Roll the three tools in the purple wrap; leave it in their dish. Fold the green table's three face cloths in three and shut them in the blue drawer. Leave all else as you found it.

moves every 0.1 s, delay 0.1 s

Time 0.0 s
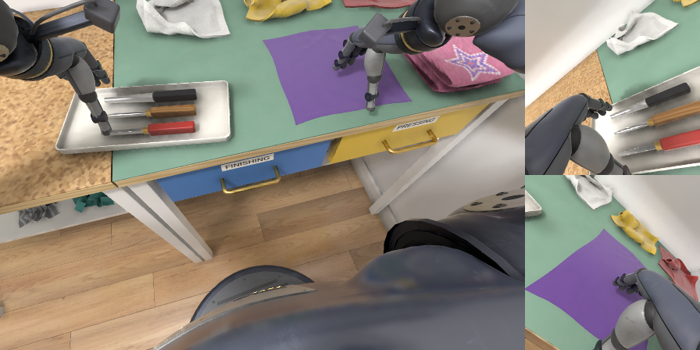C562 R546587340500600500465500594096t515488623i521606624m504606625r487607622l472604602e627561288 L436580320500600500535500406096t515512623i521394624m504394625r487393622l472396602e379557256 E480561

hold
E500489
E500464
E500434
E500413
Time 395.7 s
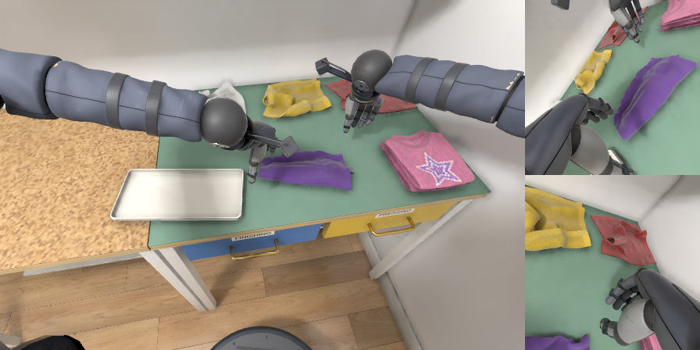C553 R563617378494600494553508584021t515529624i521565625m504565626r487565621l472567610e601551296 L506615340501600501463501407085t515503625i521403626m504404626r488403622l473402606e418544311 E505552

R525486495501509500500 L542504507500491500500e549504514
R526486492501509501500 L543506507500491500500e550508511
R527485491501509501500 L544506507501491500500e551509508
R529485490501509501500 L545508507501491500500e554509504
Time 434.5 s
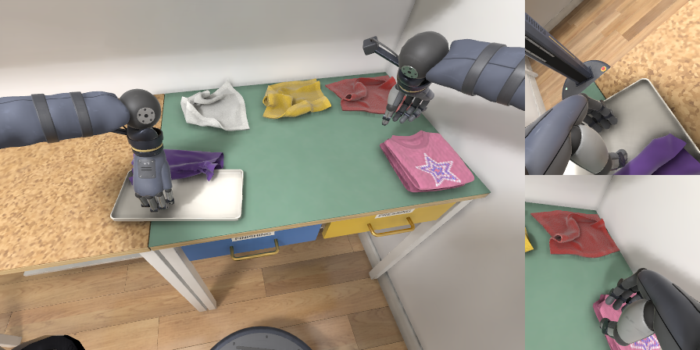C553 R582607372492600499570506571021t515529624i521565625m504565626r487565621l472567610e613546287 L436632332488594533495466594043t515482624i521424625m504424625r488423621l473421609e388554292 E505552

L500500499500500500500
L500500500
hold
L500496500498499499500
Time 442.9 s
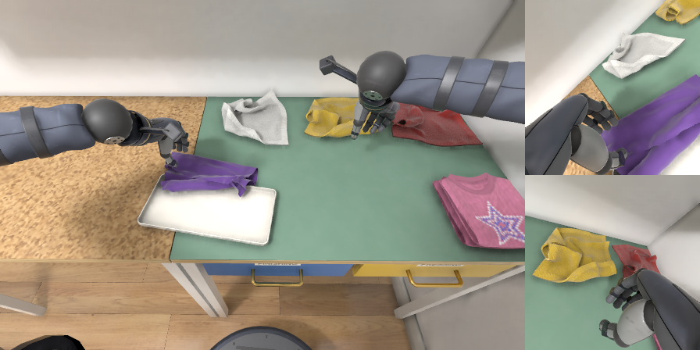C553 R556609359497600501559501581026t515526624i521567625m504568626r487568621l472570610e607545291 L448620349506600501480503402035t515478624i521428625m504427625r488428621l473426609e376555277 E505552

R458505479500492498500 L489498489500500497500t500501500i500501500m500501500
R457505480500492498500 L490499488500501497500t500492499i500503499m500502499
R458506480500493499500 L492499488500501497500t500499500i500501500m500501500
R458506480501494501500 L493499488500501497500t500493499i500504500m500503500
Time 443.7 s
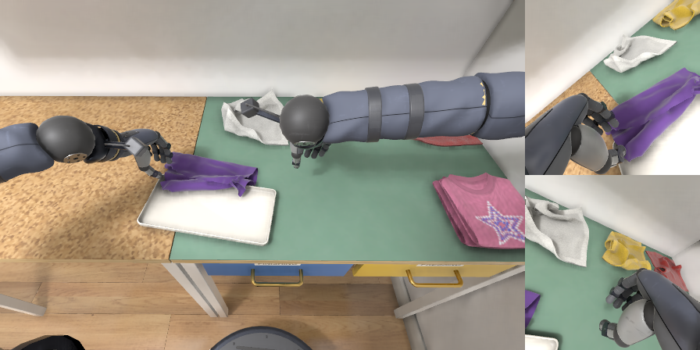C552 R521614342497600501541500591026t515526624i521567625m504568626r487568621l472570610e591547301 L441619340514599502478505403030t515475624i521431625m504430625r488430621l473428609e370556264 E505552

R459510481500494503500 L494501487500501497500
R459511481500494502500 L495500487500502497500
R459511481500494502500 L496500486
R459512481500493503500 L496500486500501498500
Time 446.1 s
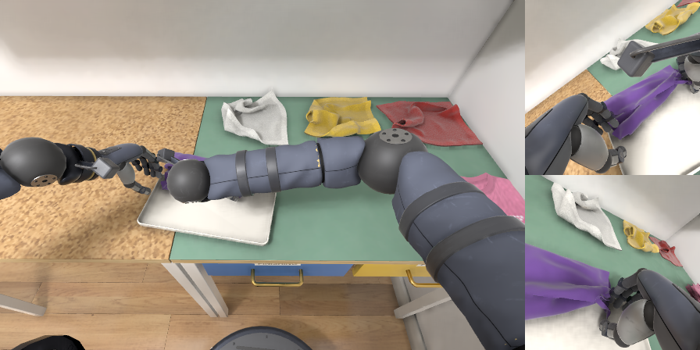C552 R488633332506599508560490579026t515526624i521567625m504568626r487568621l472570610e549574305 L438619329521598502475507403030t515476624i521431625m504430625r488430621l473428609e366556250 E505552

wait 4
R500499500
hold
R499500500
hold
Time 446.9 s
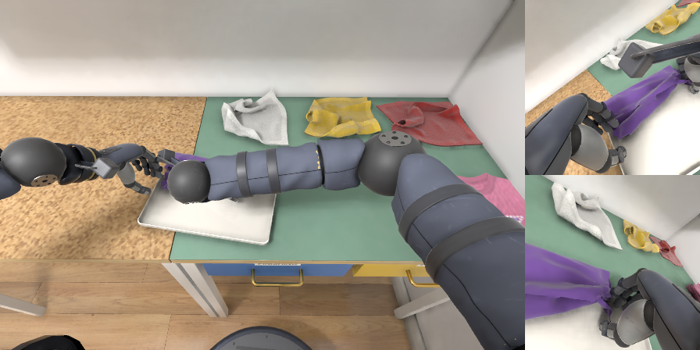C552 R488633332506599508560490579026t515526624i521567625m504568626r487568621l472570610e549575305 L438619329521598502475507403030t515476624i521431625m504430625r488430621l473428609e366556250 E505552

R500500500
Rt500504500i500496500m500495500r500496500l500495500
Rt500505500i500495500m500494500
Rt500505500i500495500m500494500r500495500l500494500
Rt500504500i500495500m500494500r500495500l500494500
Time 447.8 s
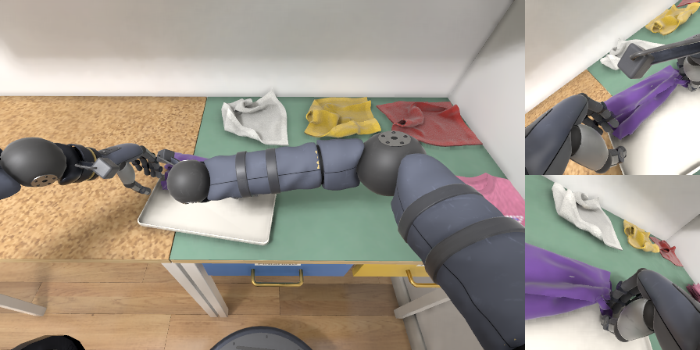C552 R488633332506599508560490579006t515535624i521557626m504555626r487558621l472558610e549575305 L438619329521598502475507403030t515476624i521431625m504430625r488430621l473428609e366556250 E505552

Rt500504500i500494499m500494499r500495500l500494500
Rt500505500i500494499m500494499r500495500l500494499
Rt500505500i500495499r500495500
Rt500507500i500494499r500495500
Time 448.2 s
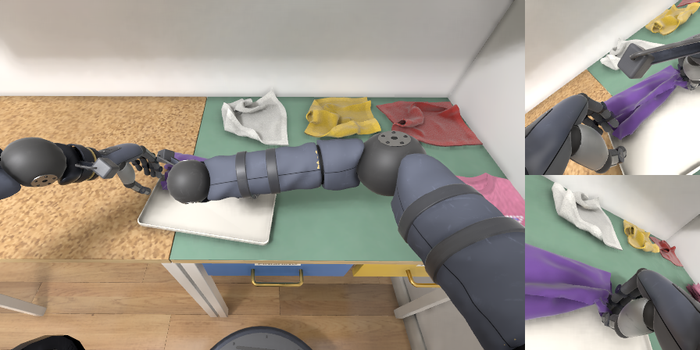C552 R488633332506599508560490579000t515538625i521552626m504549626r487551622l472550609e549575305 L438619329521598502475507403030t515476624i521431625m504430625r488430621l473428609e366556250 E505552

Rt500507498i499496499
Rt501515495i499491497m500495498
Rt502523491i498488495m501493497
Rt503525490i498487495m501493497
Rm501493496
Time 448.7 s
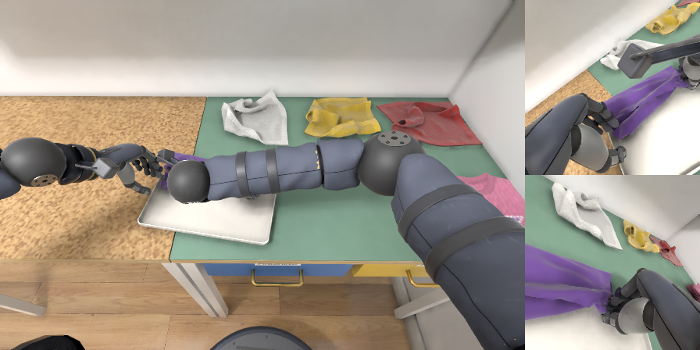C552 R488633332506599508560490579000t514539625i520551626m504548626r487547622l472549609e549575305 L438619329521598502475507403030t515476624i521431625m504430625r488430621l473428609e366556250 E505552

hold
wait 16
R501497498
R502495496
R503494495
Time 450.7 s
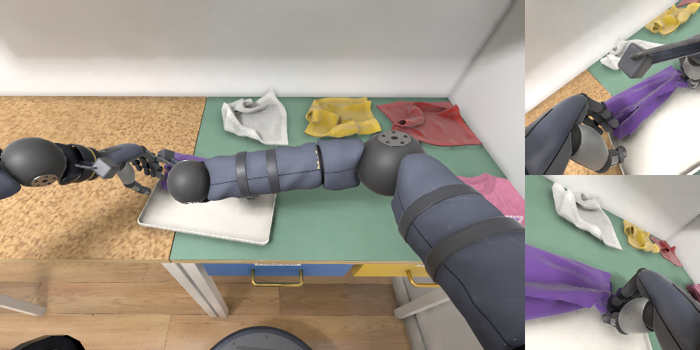C552 R488632332506599508560490579000t513539625i519551626m504548626r487547622l472549609e549574305 L438619329521598502475507403030t515476624i521431625m504430625r488430621l473428609e366556250 E505552

R503494494
R503495494
R503497494
R504497494
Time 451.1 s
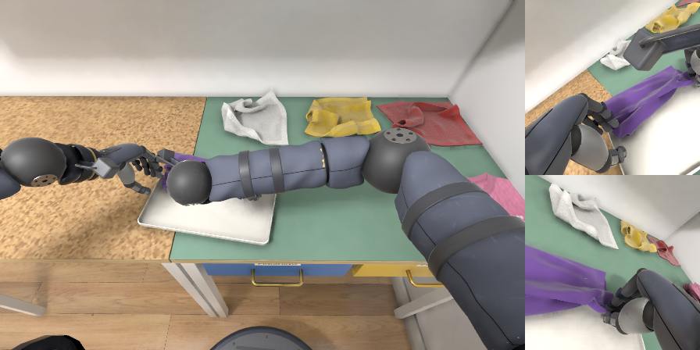C552 R489630330506599509560490579000t513539625i519551626m504548626r487547622l472549609e550574305 L438619329521598502475507403030t515476624i521431625m504430625r488430621l473428609e366556250 E505552

R504497494
R505498494
R505498494
R506498494
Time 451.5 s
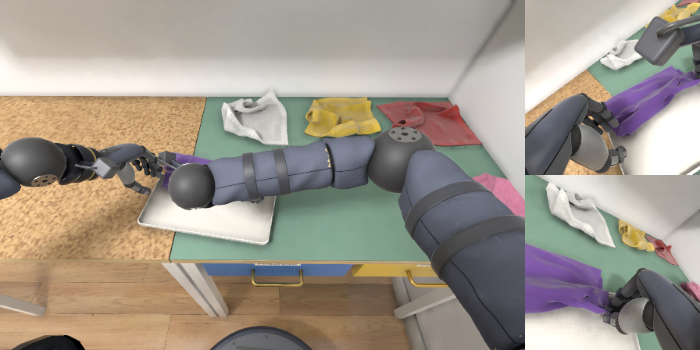C552 R491629327506599509560490579000t513539625i519551626m504548626r487547622l472549609e553573305 L438619329521598502475507403030t515476624i521431625m504430625r488430621l473428609e366556250 E505552

R506499494
R503500496
hold
hold
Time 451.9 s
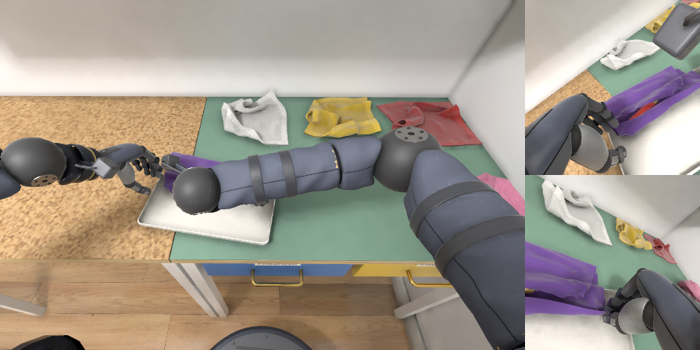C552 R493629325506599509560490579000t513539625i519551626m504548626r487547622l472549609e554573306 L438619329521598502475507403030t515476624i521431625m504430625r488430621l473428609e366556250 E505552

hold
L500504508497499501500t500506500i500494500m500494500r500494500l500494500
L501507517494498502500
L502509522493497502500
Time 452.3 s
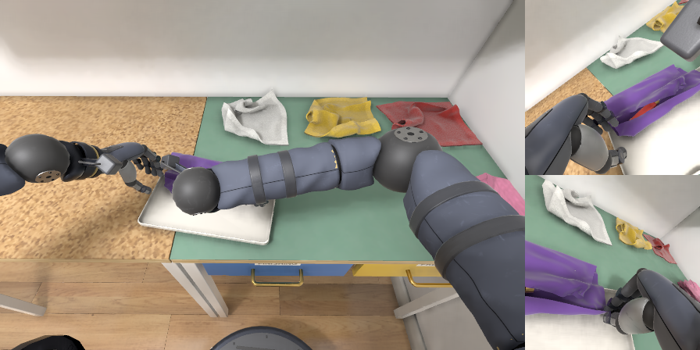C552 R493629325506599509560490579000t513539625i519551626m504548626r487547622l472549609e554573306 L438621333520598498476502403039t515480624i521426625m504426625r488425622l473424609e367556255 E505552

L501509523493496501500
L501509521494496501500
L501508519494497502500e510497526
L501505512
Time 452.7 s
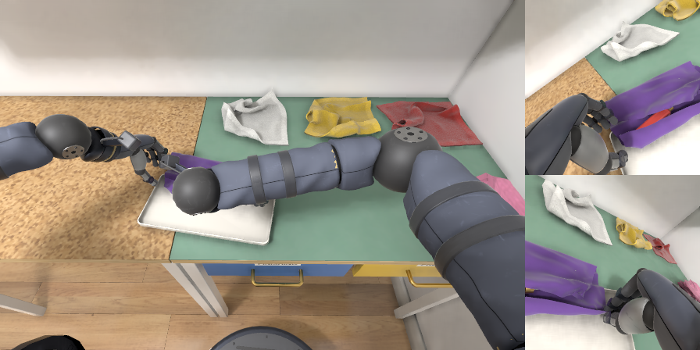C552 R493629325506599508560490579000t513539625i519551626m504548626r487547622l472549609e554573305 L439625341519598490481493402042t515482624i521425625m504424625r488424621l473422609e370557264 E505552

R501500500
hold
hold
R500500499500494501500 L500502498500500503500t500497500i500501500m500501500r500501500l500502500
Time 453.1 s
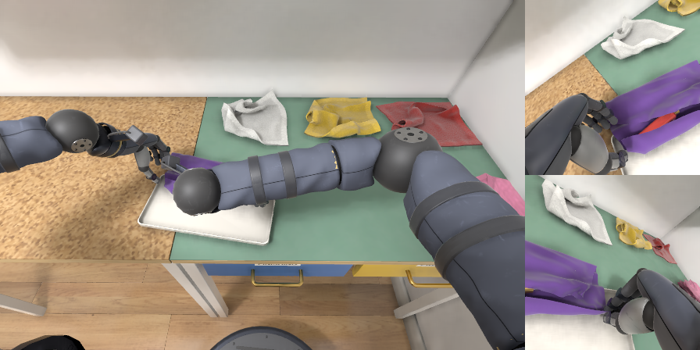C552 R493629325506599508560490579000t513539625i519551626m504548626r487547622l472549609e554574306 L439626343518598488482491402042t515482624i521425625m504424625r488424621l473422609e372556268 E505552

R501500500500487503500 L501504497500500506500t500495500i500504500m500505500r500505500l500505500
R502499500500485504500 L503505496500500507500
R502499500501485505500i501487495e519484503 L503505496501499506500t500499500i500499500m500499500r500504500
R501500500501485505500 L502505496501500506500t500494499i500502500m500501500
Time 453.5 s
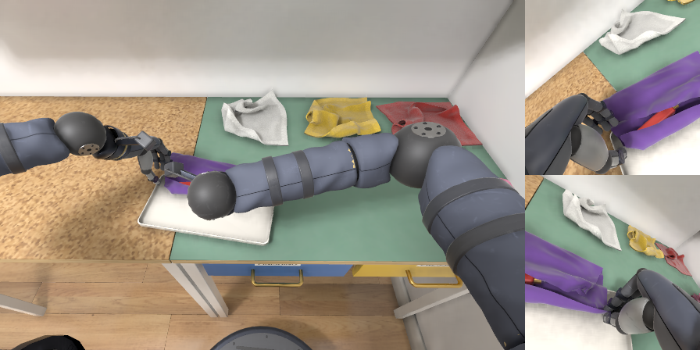C552 R493629325500600509545492589000t513539625i519551626m504548626r487547622l472549609e559571306 L439628341510599488483490402034t515477624i521428625m504429625r488428621l473427609e372556269 E505552

R500500500500485504500 L501505497501500507500t500499500m500502500
R501500500499485504500 L501505498501500508500t500495499m500502500
R502499500498486505500 L502505498501500508500t500502500m500501500
R502500500498489504500 L501505498501500507500m500501500
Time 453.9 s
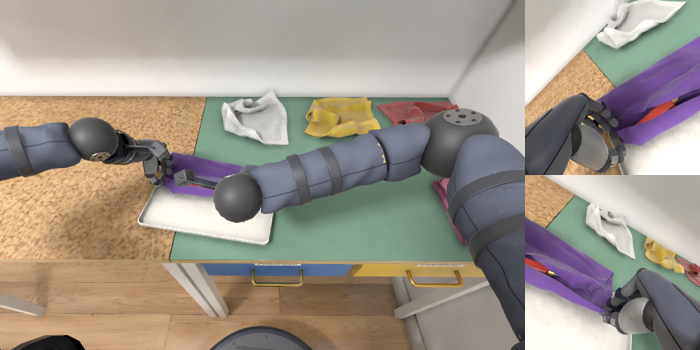C552 R493629325490599507522495597000t514540625i521550626m504548626r487547622l472549609e571566306 L439630340498599490484490402029t515474624i521430625m504429625r488430621l473427609e374557273 E505552

R501500500499493503500 L500505498501500505500
R500500500500496502500 L500506498
L500505498
L500503498
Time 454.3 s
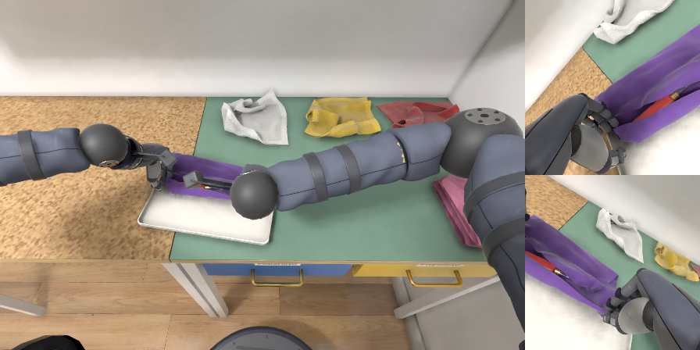C552 R493629325487599506515496599000t514540625i521550625m504548626r487547622l472549609e574565306 L439632339494599490485490402031t515476624i521430625m504430625r488430621l473427609e375558275 E505552

hold
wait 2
Lt500496500i500504500m500505500r500505500l499505500
hold
L500500500i500504500m500505500r500505500l500505500
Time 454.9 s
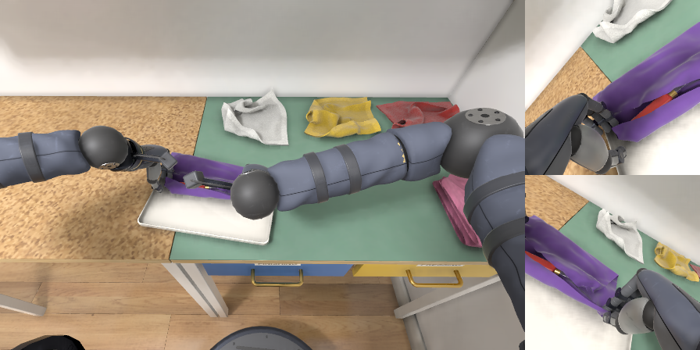C552 R493629325487599506515496599000t514540625i521550625m504548626r487547622l472549609e574565306 L439633339494599491485490402026t515474624i521432625m504433625r488432622l472430609e375558275 E505552

Lt500497500i500504500m500505500r500505500l500505500
Lt500497500i500504500m500505500r500505500l500505500
L500500500t500497500i500504500m500505500r500505500l500505500
Lt500497500i500504500m500505500r500505500l500505500
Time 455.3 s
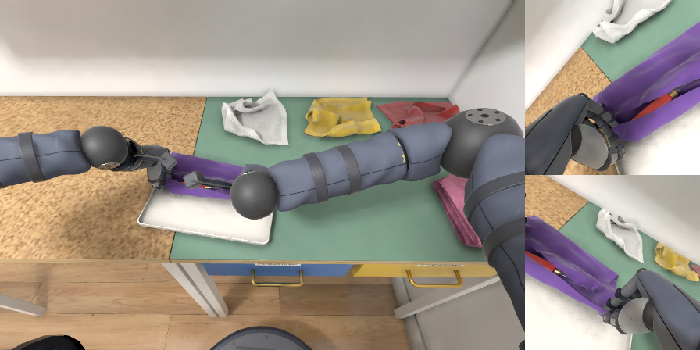C552 R493629325487599506515496599000t514540625i521550625m504548626r487547622l472549609e574565306 L439633339494599491485490402017t515470624i521437625m504439625r488439622l472436609e375558275 E505552

Lt500497500i500504500m500505500r500505500l500505500
Lt500496500i500504500m500505500r500505500l500505500
Lt500496500i500504500m500505500r500505500l500505500
Lt500496500i500504500m500505500r500505500l500505500
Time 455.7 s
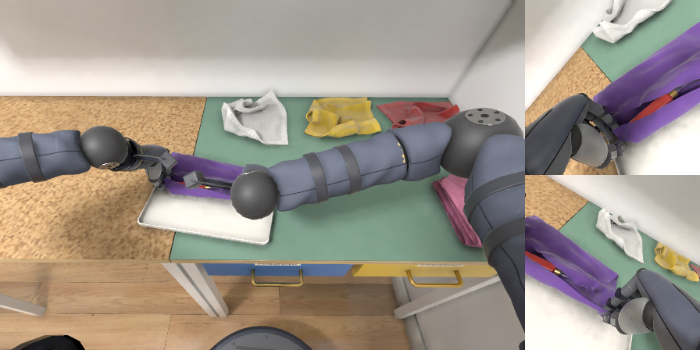C552 R493629325487599506515496599000t514540625i521550625m504548626r487547622l472549609e574565306 L439633339494599491485490402007t515466624i521442625m504446625r488445622l472443609e375558275 E505552

Lt500496500i500505500
Lt499496500i500505500m500505500r500505500l500505500
Lt499496500i500505500m500504500r500505500l500505500
Lt500496500i500505499
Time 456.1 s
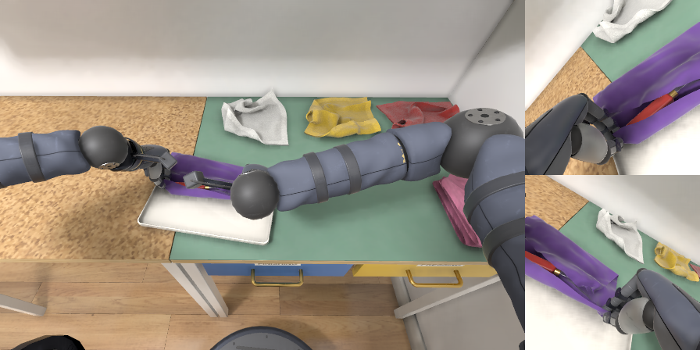C552 R493629325487599506515496599000t514540625i521550625m504548626r487547622l472549609e574565306 L439633339494599491485490402000t515462624i521448626m504451626r488451622l472449609e375558275 E505552

Lt500495500i500505499
Lt500494500
Lt500493500
Lt500492499
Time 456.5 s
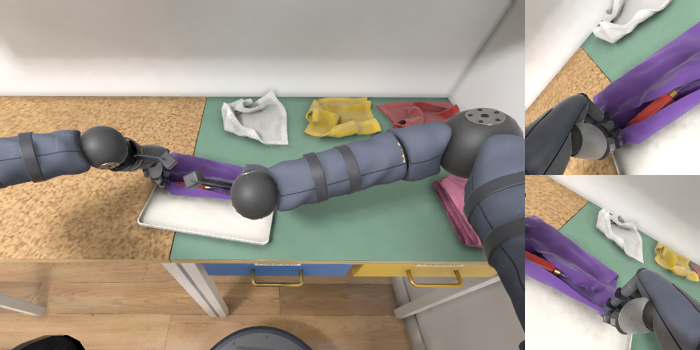C552 R493629325487599506515496599000t514540625i521550625m504548626r487547622l472549609e574565306 L439633339494599491485490402000t514460626i522449626m504452626r488453622l472451609e375558275 E505552

Lt501490496i499507498m500503498
Lt502481493i498512495m500506497
Lt503475490i498515494m501507496
Li498514494
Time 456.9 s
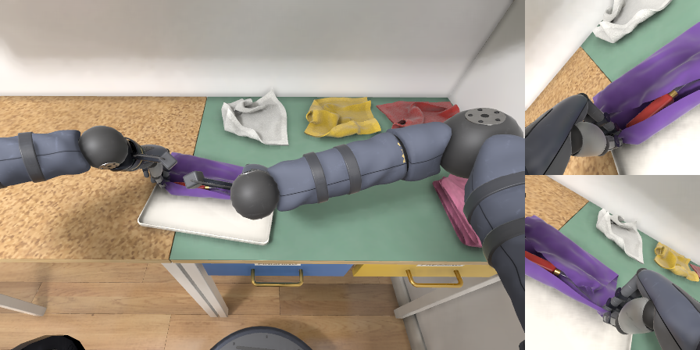C552 R493629325487599506515496599000t514540625i521550625m504548626r487547622l472549609e574565306 L439633339494599491485490402000t514460626i522450625m504454625r488453622l472451609e375558275 E505552

hold
hold
hold
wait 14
R500500498499500500500 L500497496501500498500
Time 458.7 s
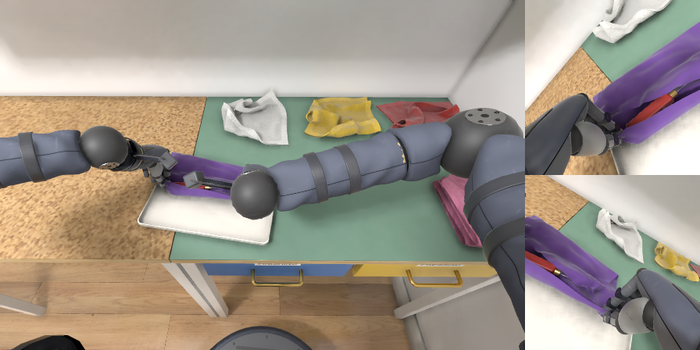C552 R493629325487599506515496599000t514540625i521550625m504548626r487547622l472549609e574565306 L439633339494599491485490402000t515458625i524451625m505453625r488453622l472451609e375558275 E505552

R501500496498500500500 L499494492502500496500
R501500494497500500500 L498494490502500495500
R501501493 L499496489502500495500
R501501493499500500500 L499498489503500495500
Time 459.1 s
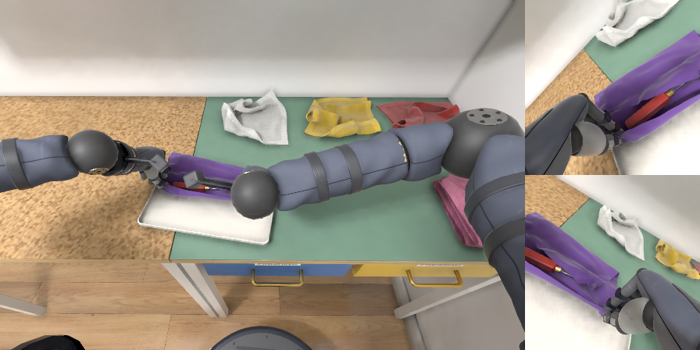C552 R493629323487599502516500599000t514540625i521550626m504548626r487547622l472549609e575565306 L439631336500600494484494401000t515458625i524451625m505453625r488453622l472451609e372558268 E505552

R501501493 L499499488503500496500
R501501491 L499500487502500496500
R501501490 L500500487502500495500
R500501490 L500500486502500495500
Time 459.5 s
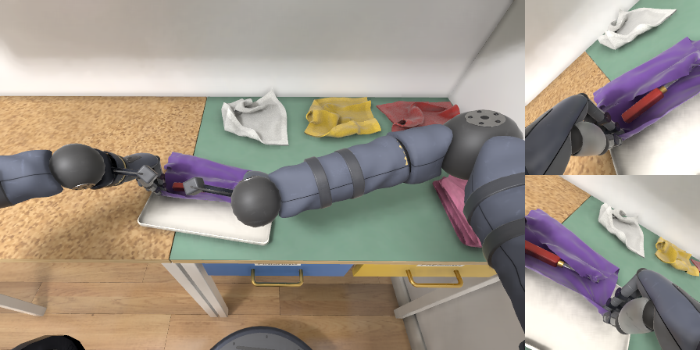C552 R494629319487599502516500599000t514540625i521550626m504548626r487547622l472549609e575566306 L439630331506600497484498401000t515458625i524451625m505453625r488453622l472451609e370558263 E505552

R501501489 L500500486502499496500
R501502488 L500500485502500496500
R501502489 L500500486502500496500
R500500493 L499500491501500497500
